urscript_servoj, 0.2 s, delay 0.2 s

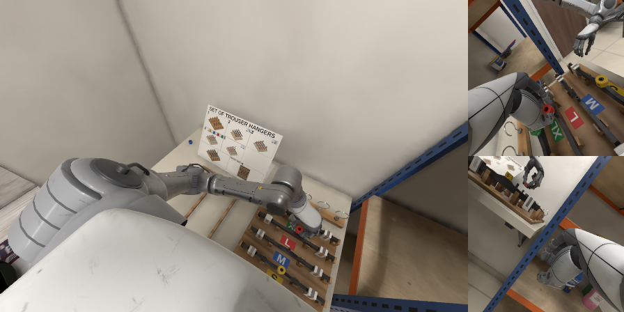R joints -2 59 -116 91 -83 -95 149, 98 -330 811, 49 5 -87, 87 7 50, 26, tips 15 30 134, 25 71 135, 6 72 136, -11 72 131. L joints 29 23 -60 126 46 -76 -10, 377 -70 979, 0 -2 -100, 7 100 -1, 15, tips 16 -35 134, 26 -66 135, 6 -67 135, -11 -47 61. Torso joints 900. Base. Head 33 51. Camera 116 39 1594, 53 35 -78, 55 -84 0
servoj([-0.0288, 1.0275, -2.0267, 1.5919, -1.4558, -1.6568, 2.5939]) # right
rq_move(192) # right
set_thumb([0.015, 0.030, 0.134]) # right
set_index([0.025, 0.071, 0.135]) # right
set_middle([0.006, 0.072, 0.136]) # right
set_ring([-0.011, 0.072, 0.131]) # right
servoj([0.5037, 0.4008, -1.0497, 2.2036, 0.8068, -1.3243, -0.1769]) # left
rq_move(218) # left
set_thumb([0.016, -0.035, 0.134]) # left
set_index([0.026, -0.066, 0.135]) # left
set_middle([0.006, -0.067, 0.135]) # left
set_ring([-0.011, -0.047, 0.061]) # left
set_torso([0.900])
set_base([0.000, 0.000, 0.0000])
set_head([0.5770, 0.8881])

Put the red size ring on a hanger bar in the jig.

servoj([-0.0285, 1.0285, -2.0269, 1.5936, -1.4561, -1.6569, 2.5932]) # right
servoj([0.4690, 0.3997, -1.0513, 2.1676, 0.8009, -1.2864, -0.2273]) # left
rq_move(252) # left
set_thumb([0.013, -0.040, 0.132]) # left
set_index([0.026, -0.065, 0.134]) # left
set_middle([0.007, -0.063, 0.133]) # left
set_base([0.000, 0.000, 0.0002])
